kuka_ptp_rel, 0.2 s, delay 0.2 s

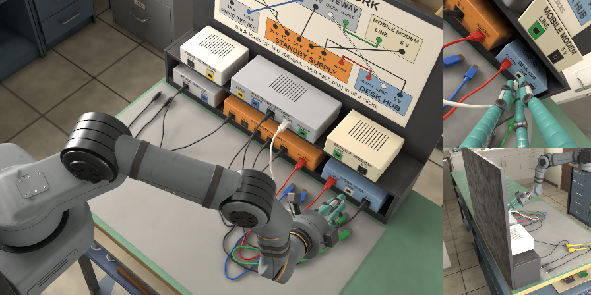R joints 19 45 94 75 90 77 -101, 645 -378 57, 94 0 -35, 35 0 94, 16. Torso joints 909. Base. Camera -140 -593 1257, 48 36 -80, 64 -77 4

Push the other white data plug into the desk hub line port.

PTP_REL {A1 -0.85, A2 -0.27, A3 -0.96, A4 0.57, A5 1.93, A6 -1.95, A7 1.04}
GRIP(0.3)
